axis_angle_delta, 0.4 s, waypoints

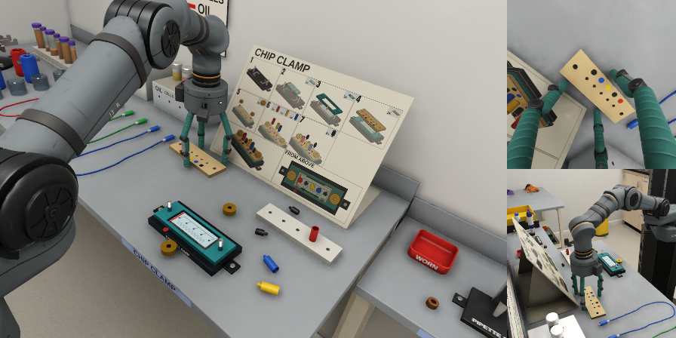R 515 -462 14, 0 1 -100, -37 93 1, 95. Base. Camera -195 -233 502, 72 -39 -57, -40 -91 10

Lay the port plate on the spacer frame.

position: 0.0 -0.1 0.0; rotation: -0.64 -0.73 -0.25 0.1; gripper: 7.2
